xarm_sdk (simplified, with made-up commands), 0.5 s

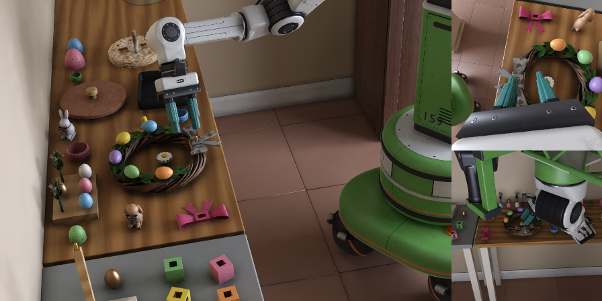R 791 -235 95, 29 47 -83, 93 -34 13, 41. Base. Camera 1746 916 1117, -55 -59 -60, -69 72 -7
arm.set_servo_cartesian([791.3, -234.5, 94.8, 170.8, -32.6, 75.1])
arm.set_gripper_position(368)
base.move(0.0, 0.0, 0.0)

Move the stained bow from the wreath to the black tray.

arm.set_servo_cartesian([770.0, -224.6, 99.5, 179.4, -46.8, 59.1])
